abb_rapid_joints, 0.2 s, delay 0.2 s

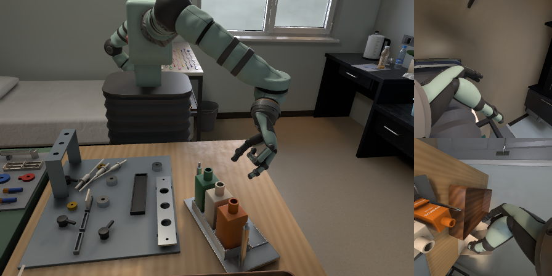R joints 43 109 -80 82 -147 90 -147, 191 -781 1120, -69 -19 -69, 27 -96 -1, 35, tips 12 6 104, 13 72 105, 5 36 62. L joints -48 27 -19 104 97 -9 71, 154 238 811, 82 -57 -11, -6 -27 96, 81, tips 13 10 103, 18 -89 104, 3 -90 105. Torso joints 394. Base. Camera 12 -1289 1469, 16 87 -47, 99 -16 4
T_ROB_R: MoveAbsJ [42.5,108.9,-79.7,81.9,-147.2,90.3,-147.1], vmax, fine, tool0;
T_ROB_R: g_MoveTo 35.1;
T_ROB_R: Set_thumb [12.2,6.3,104.4];
T_ROB_R: Set_index [12.7,71.8,105.4];
T_ROB_R: Set_middle [5.4,36.2,61.9];
T_ROB_L: MoveAbsJ [-48.1,27.3,-19.1,103.8,97.4,-8.6,71.5], vmax, fine, tool0;
T_ROB_L: g_MoveTo 80.6;
T_ROB_L: Set_thumb [12.7,10.3,103.3];
T_ROB_L: Set_index [17.8,-89.0,104.3];
T_ROB_L: Set_middle [3.5,-89.5,105.2];
Set_torso [393.9];
Set_base [0.0,0.0,0.0];

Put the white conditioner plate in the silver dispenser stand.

T_ROB_R: MoveAbsJ [42.8,107.5,-79.5,80.2,-147.6,90.9,-148.2], vmax, fine, tool0;
T_ROB_R: g_MoveTo 34.9;
T_ROB_R: Set_thumb [11.8,6.3,104.5];
T_ROB_R: Set_index [12.8,71.7,105.4];
T_ROB_R: Set_middle [5.4,36.2,62.0];
T_ROB_L: MoveAbsJ [-46.6,29.9,-21.8,103.9,92.9,-5.0,76.6], vmax, fine, tool0;
Set_base [-93.0,13.3,0.0];
